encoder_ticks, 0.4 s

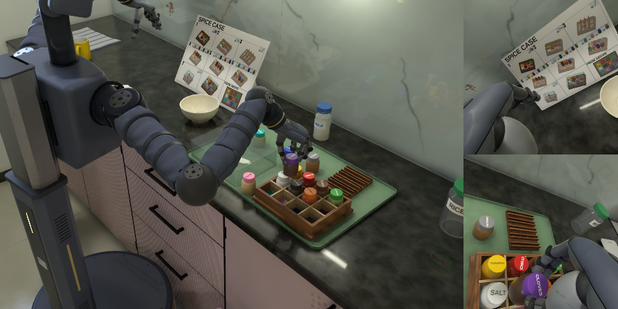R joints 110 109 -98 122 60 -82 56, 373 -552 160, 0 0 -100, 73 -69 0, 28, tips 15 24 125, 24 67 125, 6 68 125, -10 42 57, -22 41 51. L joints 108 44 -69 116 80 -102 68, 479 149 334, 0 0 -100, -100 0 0, 96, tips 15 12 123, 21 -106 124, 4 -106 125, -13 -107 122, -28 -104 102. Torso joints 628. Base. Camera -621 -1148 960, 63 52 -57, 64 -77 0
3301,3285,935,3436,2731,1114,2683,28,15,24,125,24,67,125,6,68,125,-10,42,57,-22,41,51,3273,2545,1257,3363,2961,887,2826,96,15,12,123,21,-106,124,4,-106,125,-13,-107,122,-28,-104,102,628,0,0,2048

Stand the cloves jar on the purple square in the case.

3296,3296,945,3270,2719,1153,2609,13,17,43,120,23,57,124,6,59,123,-10,42,56,-21,41,51,3274,2545,1258,3363,2962,887,2826,96,15,12,123,21,-106,124,4,-106,125,-13,-107,122,-28,-104,102,627,0,0,2048
